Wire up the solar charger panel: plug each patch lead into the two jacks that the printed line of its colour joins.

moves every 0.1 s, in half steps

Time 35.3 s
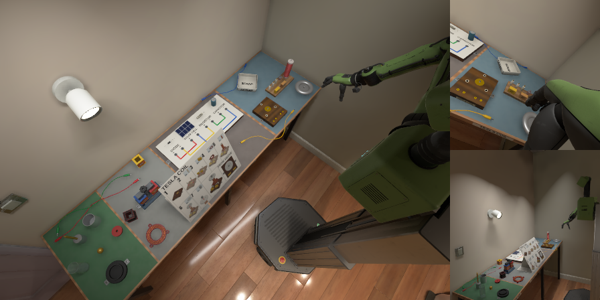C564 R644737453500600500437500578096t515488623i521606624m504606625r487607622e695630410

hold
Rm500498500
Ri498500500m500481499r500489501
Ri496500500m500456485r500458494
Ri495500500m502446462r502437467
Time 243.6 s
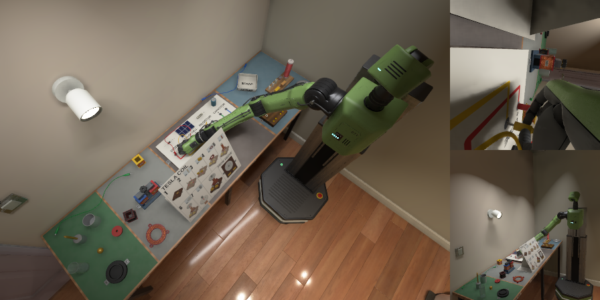C564 R439795401423553535459500409000t517535606i519555608m507545562r490543555e547740432

hold
hold
hold
hold
R502504501
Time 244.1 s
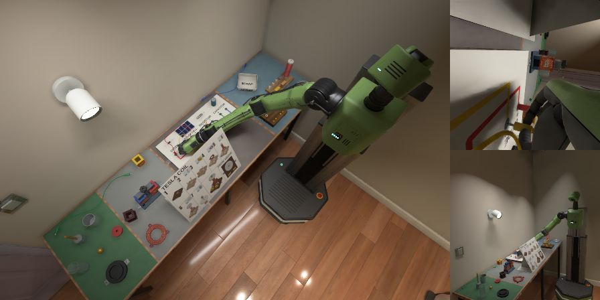C564 R439795401423553535459500409000t518535606i519555608m507545562r490543555e548740433

R502506501
R502510501t501511494i502489493
R504510502500498500500t502513493i503487492m500500501
R503512504t502515492i503485491
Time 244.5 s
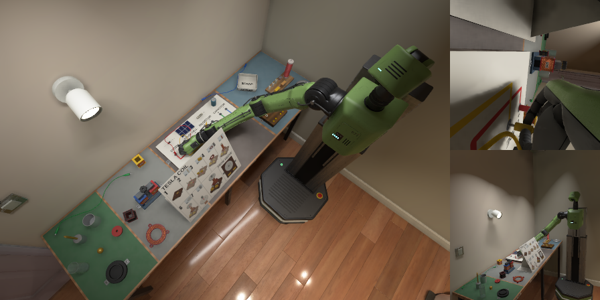C564 R440796401422553534460500408000t517535606i519555608m507545563r490543555e548741432

R503512504t503517490i504483489
R501512503t503519489i504482487
Rt503521487i505480485
hold
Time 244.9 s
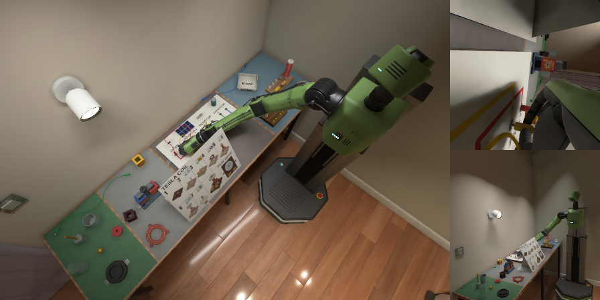C564 R440797401422553534460500408000t517536606i518556609m507545563r490543555e548741432

hold
R502504501t503518489i504482487r500500501
R500502500t502509494i502491493m500499505r500498505
R500500500t501499500i500503498m499501507r500499505
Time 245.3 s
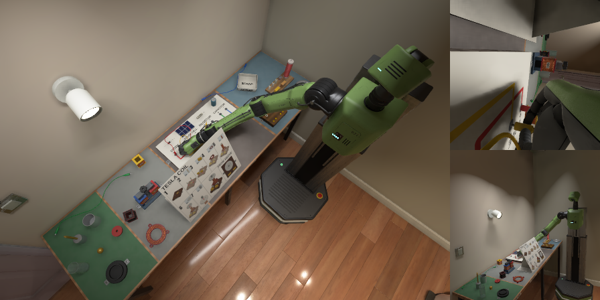C564 R440797401422553534460500408000t517535606i519556608m507544566r490542559e548741432

Rt500495502i499508500m499499509r500497507
R499494502t500494502i499508500r500498507
R496486500500502500500t500495500m500499504r500499505
R496480500t500499499i500501500
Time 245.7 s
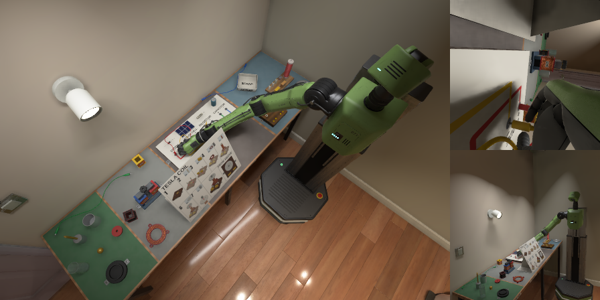C564 R439795401423553535459500409009t517530607i518565608m506543574r490540566e548740433

R498480499500502500500
Ri500499500
hold
R498500499
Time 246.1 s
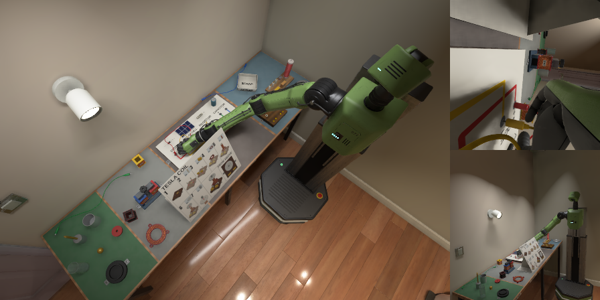C564 R439793401423553535458500409008t517530606i518564608m506543574r490540566e548740434

hold
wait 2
Rt500501500i500498500
Rt500504500i500495500
Rt500504500
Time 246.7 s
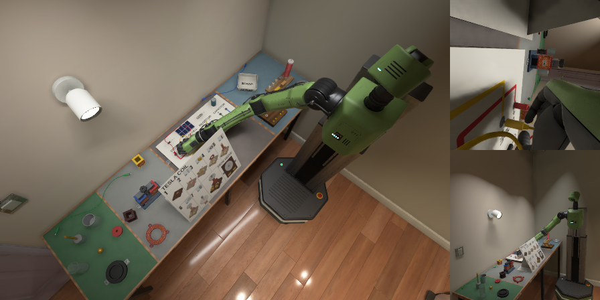C564 R439793401423553535458500409004t517533606i518561608m506543574r490540566e547740434

Ri501495500
Rt500502500i501495500
Rt500502500i501495500
Rt500502500i500495500
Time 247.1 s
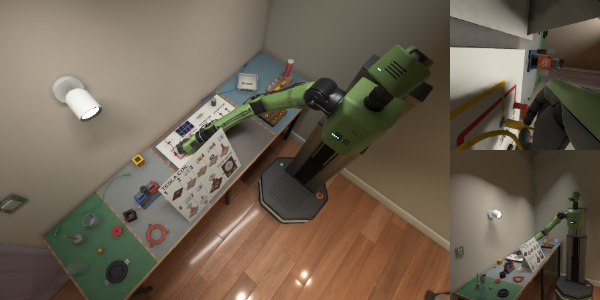C564 R439793401423553535458500409000t517536607i519556609m506543574r490540566e547740434

Rt500502500i500499500
Rt501503498i501495497r500500499
Rt501509494i502489493m500500497r500500497
Rt502514491i503485490
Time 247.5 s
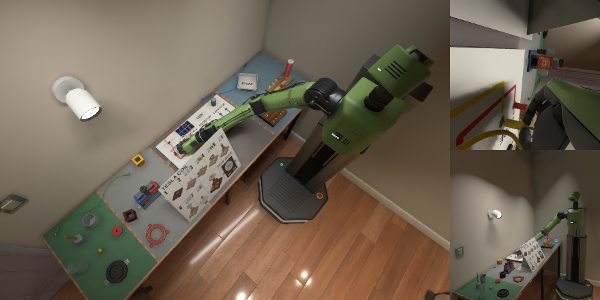C564 R439793401423553535459500409000t518537606i521554608m506543572r490540564e547740434

Rt502515491i502485490m500500497r500500497
Rt502517490i502483489m500500497r500500497
Ri503484489m500500497r500500497
Rt503517490i504484489m500500497r500500497
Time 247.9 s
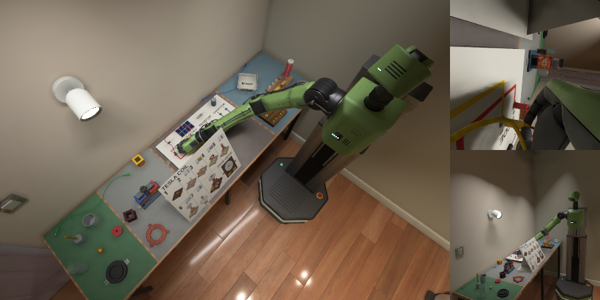C564 R439793401423553535458500409000t517538605i519552607m506544568r490540561e547740434

Rt503518489i504483488m500500497r500501497
Rt503519488m500500497r500501497
Ri504482487m500500497
Rr500501498
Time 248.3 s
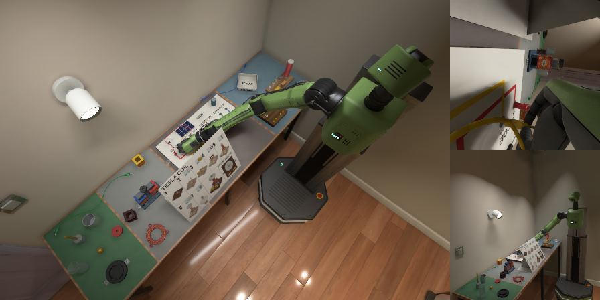C564 R439793401423553535458500409000t518539605i519552607m506544565r490541557e547740434

Rm500501498
hold
R500500500
R499500502r500501500
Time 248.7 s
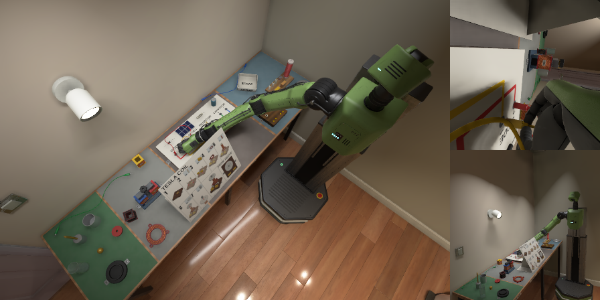C564 R439793401423553535458500409000t518539605i519552607m506545563r490542556e547740434

R496500503500502500500
R496500503
R496500503
hold
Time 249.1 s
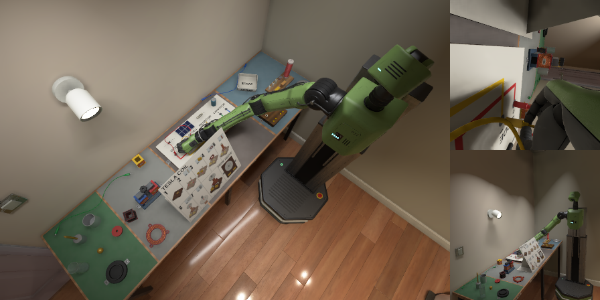C564 R438793401423553536458500409000t518539605i519551607m506545563r490543556e547740433

hold
R499500502
hold
hold
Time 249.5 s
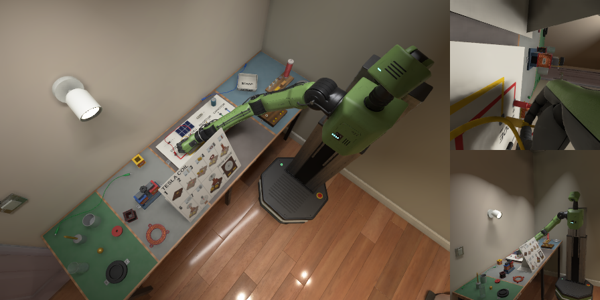C564 R438793401423553536458500409000t518539605i519551607m506545563r490543556e547739433

R500504500
R500506500
R502510501
R501512503
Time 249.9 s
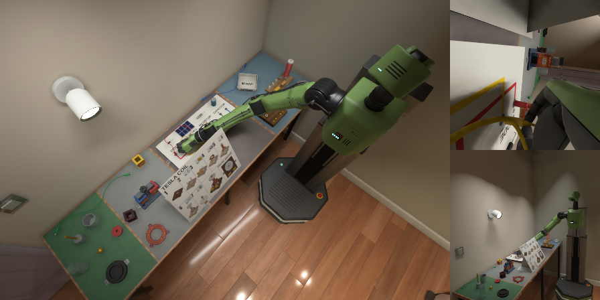C564 R438793401423553536458499409000t518541604i520550606m506545563r490543556e547740433

R501512503t503517489
hold
Ri504483487
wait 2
R499506502
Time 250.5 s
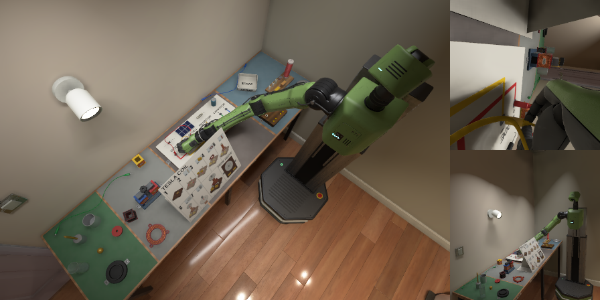C564 R438794401423553535458499409000t517541604i519550607m506545563r490543556e547740433

R500500500
R500500500
Rt503518489i504482487
hold
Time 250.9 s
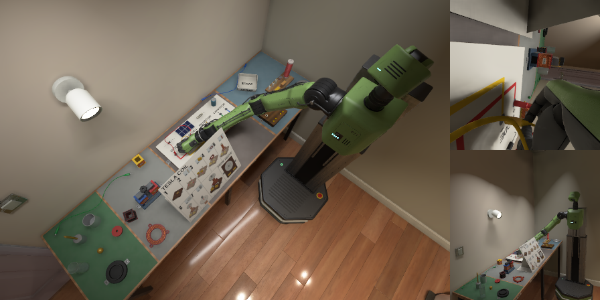C564 R438793402423553536458500409000t518541605i519550607m506545563r490543556e547739434

hold
Ri504482486
Rt503519487
R500500500t503515490i504486488m500500501r500500501
Rt501503498i501498496m500500502r500498505
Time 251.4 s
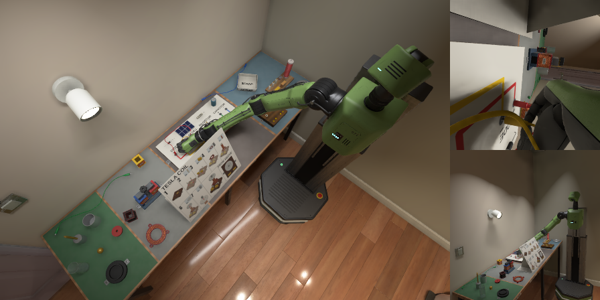C564 R438793402423553536458500409000t517541605i519550607m506545563r490543556e547739434

Rt501493502i499510500m500499507r500500507
Rt500489503i498513501r500498508
R504500497t500489503i498511501m500500508r500499505
R508500493500498500500t500495500m500501506
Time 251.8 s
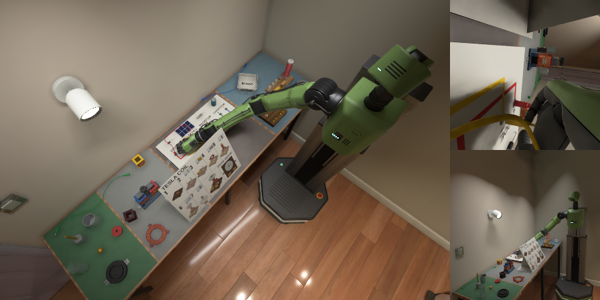C564 R439793402423553536458500409006t518532607i518562608m506543570r490541565e547739434

R511500492500496500500i500501500m500501506
R513500493500494500500t500500499m500500505
R509498496m500500501
Rm500500498
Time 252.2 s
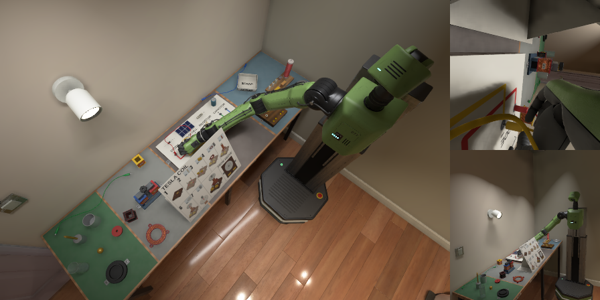C564 R441793400422553534460500408008t518531606i518564608m506544577r490541566e548740436

R501500498m500500498
hold
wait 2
R497498501
R495498502500502500500
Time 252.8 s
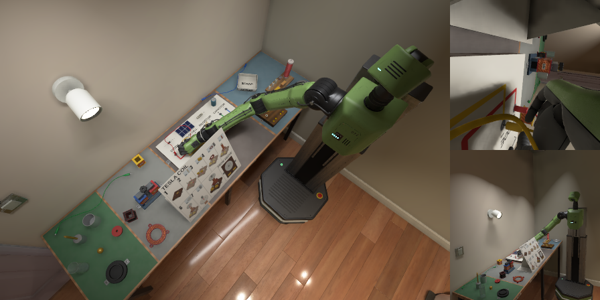C564 R441793400422553534460500408008t518531606i518563608m506544575r490541566e548740435

hold
hold
hold
R500500500t500504500i500496500
Rt500505500i501495500
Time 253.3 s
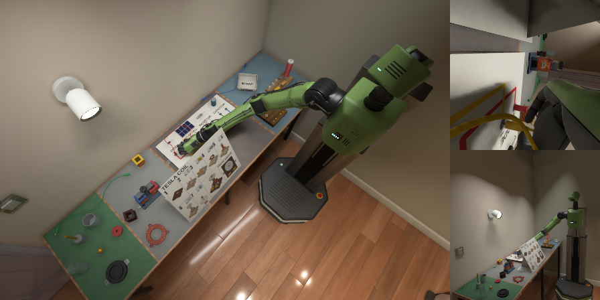C564 R440793400422553534460500409005t518533606i518561608m506544575r490541566e548740435

Ri501495500
Ri501495500
Ri500495500
Rt500502500i500495500
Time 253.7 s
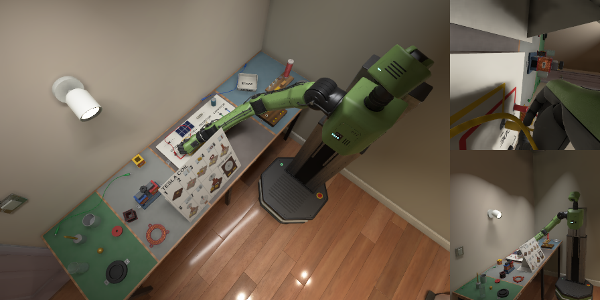C564 R440793400422553534460500409000t518535607i519556608m506544575r490541566e548740435

Rt500502498i500496498m500500499
Rt501511494i502489493m500500497r500500498
Rt502519488i504482487r500500497
Rt503521486i504480485m500500497r500500497
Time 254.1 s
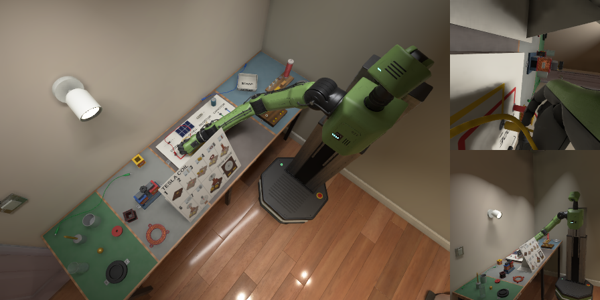C564 R440793400422553534460500409000t517535607i520555608m506544572r490541563e548740435

Rt503522486m500500497r500500497
Rm500500497r500500497
Rm500500497r500500497
Rt504522485i505480485m500500497r500501497
hold
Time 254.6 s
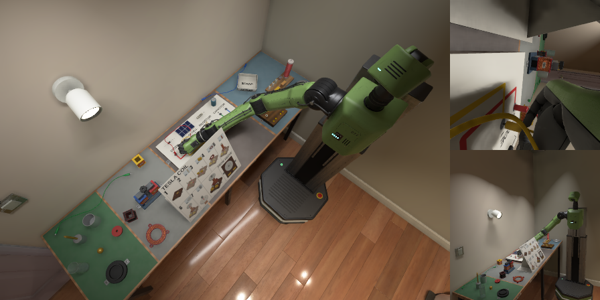C564 R440793400422553534460500409000t517535607i519555609m507544567r490541559e548740435

R500500500m500500497r500501497
R500504500
R500506500
R501510503m500501498r500501499
R501514503
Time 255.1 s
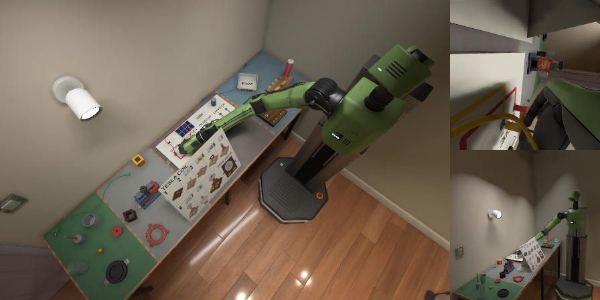C564 R440793400422553534460500408000t516535607i519555609m507544564r490542556e548740435

R503518504
R502520505501500498500
R502522505
R502524505501500498500
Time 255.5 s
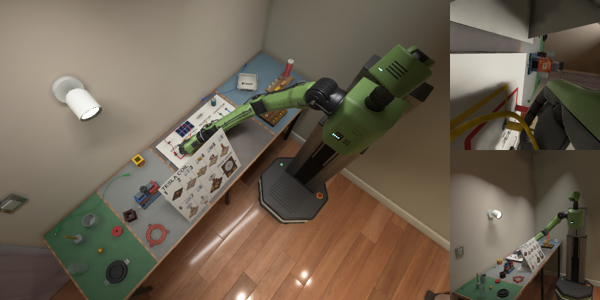C564 R440794400422552533460499408000t516536607i519555609m507545563r490543556e548740434

R502524505
R502526505501500498500
R502526505
hold
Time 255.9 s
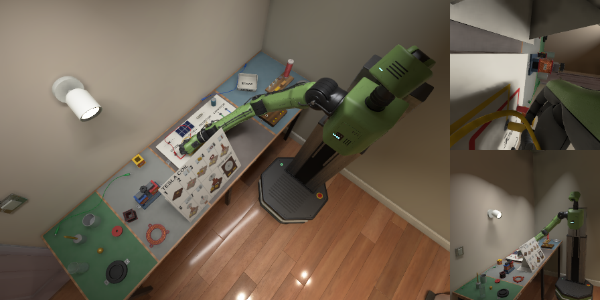C564 R441795400421552533461499408000t514536607i519555609m507545563r490543556e548740434

hold
hold
hold
R503520506
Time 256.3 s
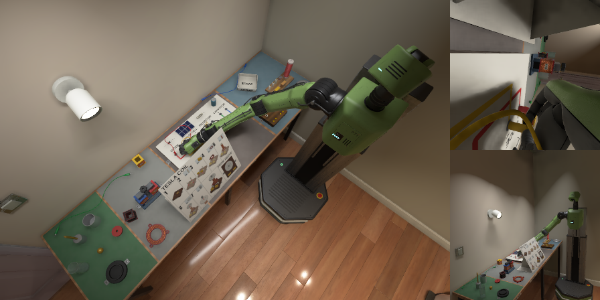C564 R440796400421552533461499408000t514536607i518555609m507545563r490543556e548741433

R503524506
R502528508
R502532508
R502530508
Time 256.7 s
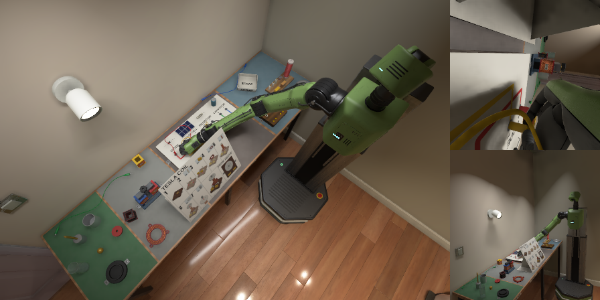C564 R440796400421552532461499408000t513536606i518555609m507545563r490543556e548741433

hold
hold
R502532508
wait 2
R502530508
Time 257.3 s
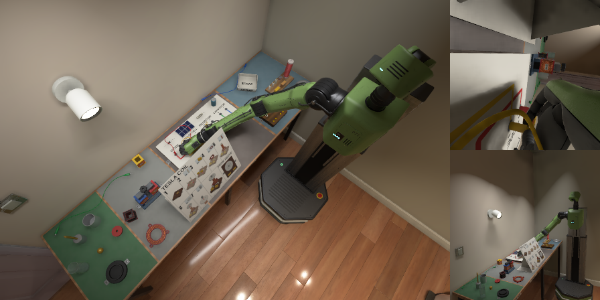C564 R440796400421552532461499408000t513536606i518555609m507545563r490543556e548741432

R502516505
R503500504
R501496503
R501496503t507522486i505478484
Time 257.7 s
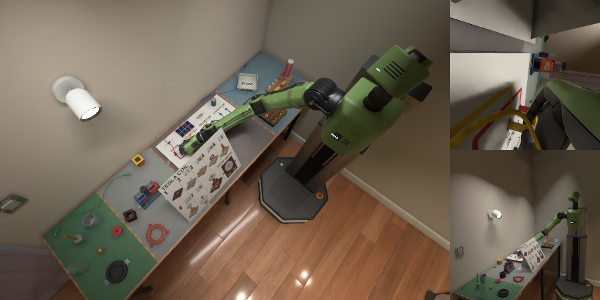C564 R440796401422553533461500408000t514536607i518555609m507545563r490543556e548740434

R503496504
hold
hold
R502498501
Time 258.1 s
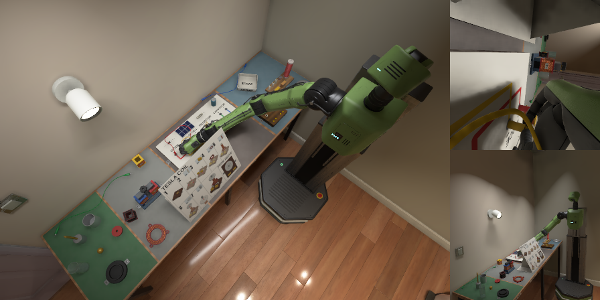C564 R440796401422553533461500408000t515537608i518555610m507545563r490543556e548740434

hold
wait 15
Rt505520487i505480485m500500501r500500501
Rt503510494i502492492m500499505r500498504
Rt502496498i500506497m500499509r500497507
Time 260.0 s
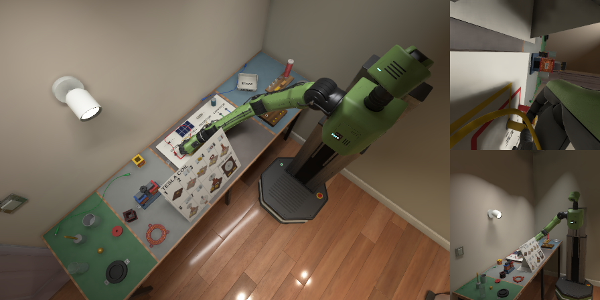C564 R440796401422553534461500408000t516536607i518556609m507544566r490542558e548740434

R502498501t502491500i499512498m500498506r500499505
R503488499497500501500t502489501i499512500m500500502r500499506
R503476499497498501500i499507501m500500504
R502462501496496503500t500498499i500501500
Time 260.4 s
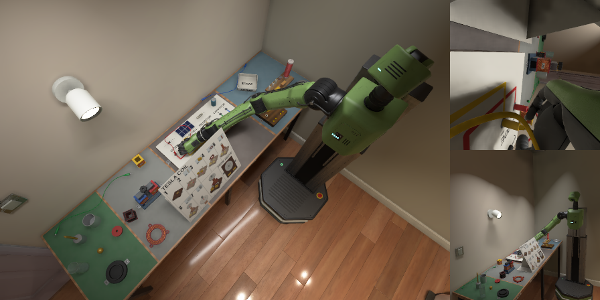C564 R441793401422553533461499408014t518526607i517568608m507543571r490540565e548739436

R502450501i500499500
R503446499499498502500
R504450497
R501468498t499500500
